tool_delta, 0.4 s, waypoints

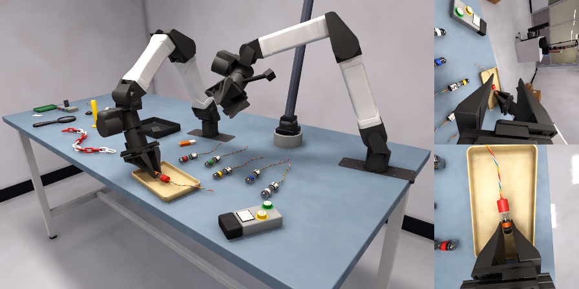R -195 408 806, 26 93 -27, -65 -4 -76, 18. L 15 220 796, -48 46 -75, -64 -77 -7, 50. Camera 1229, -2 37 93, 100 5 0

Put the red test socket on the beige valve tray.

R500500501500500500520 L500500500
